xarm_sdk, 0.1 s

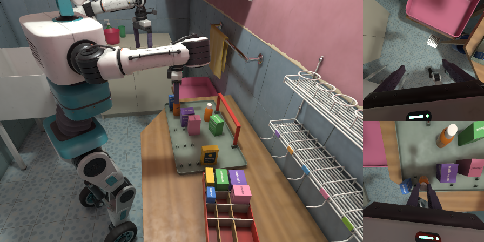R 439 -159 98, 0 0 -100, -65 -76 0, 23. L 521 257 226, 0 0 -100, 0 -100 0, 128. Base. Camera -160 -888 687, 52 60 -61, 76 -65 2
right.set_servo_cartesian([438.9, -159.5, 98.2, -179.9, 0.1, -40.2])
right.set_gripper_position(155)
left.set_servo_cartesian([520.7, 257.3, 225.8, 180.0, 0.0, 0.1])
left.set_gripper_position(850)
base.move(0.0, 0.0, 0.0)

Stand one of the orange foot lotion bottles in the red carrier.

right.set_servo_cartesian([438.9, -159.5, 106.2, -179.9, 0.1, -40.2])
right.set_gripper_position(97)
left.set_servo_cartesian([520.8, 257.0, 225.8, 180.0, 0.0, 0.1])
